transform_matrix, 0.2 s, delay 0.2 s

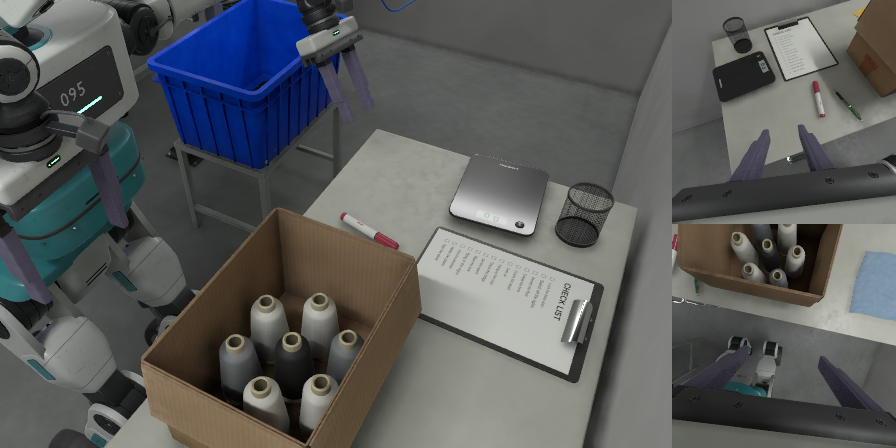R 328 -209 271, 0 1 -100, 0 -100 -1, 128. L 456 385 168, 50 -15 -86, -27 -96 1, 52. Camera 819 -527 795, -30 66 -69, 91 41 0
right matrix: 1.000 0.000 0.004 0.328 0.000 -1.000 0.008 -0.209 0.004 -0.008 -1.000 0.271; gripper: 0.128
left matrix: 0.825 -0.267 0.497 0.456 -0.224 -0.964 -0.146 0.385 0.518 0.009 -0.855 0.168; gripper: 0.052

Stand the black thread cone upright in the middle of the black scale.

right matrix: 1.000 0.000 0.001 0.315 0.000 -1.000 0.001 -0.258 0.001 -0.001 -1.000 0.271
left matrix: 0.781 -0.295 0.551 0.463 -0.242 -0.955 -0.169 0.354 0.576 -0.002 -0.817 0.169
